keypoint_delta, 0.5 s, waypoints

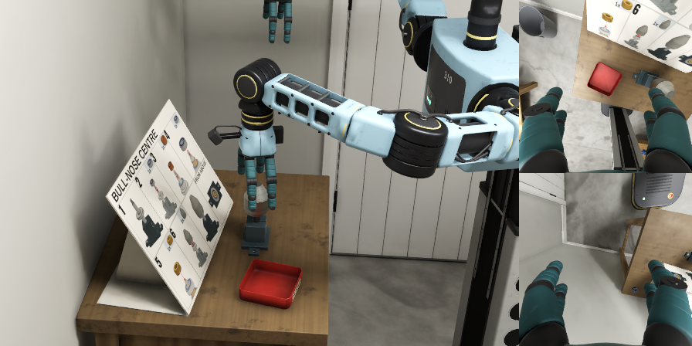R 55 763 1983, -6 99 9, 11 9 -99, 112, tips 19 -66 131, 19 66 131, -19 66 131, -19 -66 131. L 8 851 1370, 0 100 0, -17 0 99, 112, tips 19 66 131, 19 -66 131, -19 -66 131, -19 66 131. Base. Camera 1108, 1 52 86, 100 -2 0

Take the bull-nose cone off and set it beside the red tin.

R546590541481513473547490488t500500500i500500500m500500500r500500500 L500500500500501501500501501 B500500500
